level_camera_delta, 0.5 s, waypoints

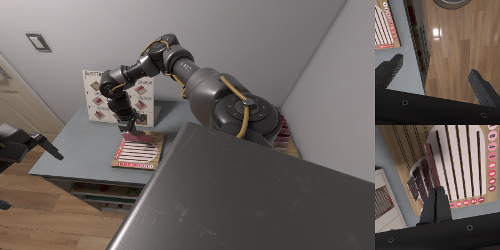R -265 619 484, 4 100 -1, -9 0 -100, 1. L -344 338 140, 0 100 0, -41 0 -91, 110. Base. Head -66 49. Camera 731, 0 75 66, 100 0 0

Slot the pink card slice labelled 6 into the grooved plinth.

R500513500500500500499 L501500500 B500500500
